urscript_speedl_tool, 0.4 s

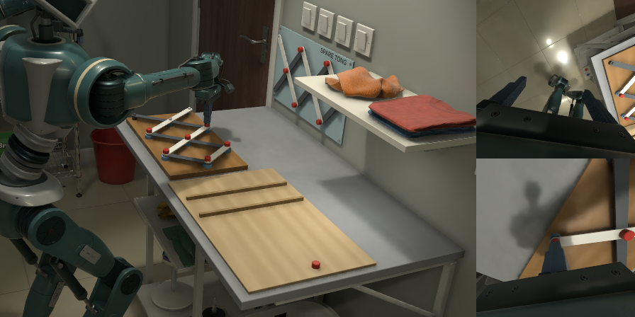R -53 798 2040, 0 100 -1, -35 -1 -94, 0. L -561 610 2119, 0 100 0, 96 0 -27, 110. Base. Camera 862, 3 42 91, 100 -7 0

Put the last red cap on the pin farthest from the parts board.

speedl(in_tool([-0.001, -0.001, -0.003, 0.00, 0.00, 0.00]), a=5) # right
rq_move(255) # right
speedl(in_tool([0.000, 0.000, 0.000, 0.00, 0.00, 0.00]), a=5) # left
rq_move(0) # left
set_base([0.000, 0.000, 0.000])
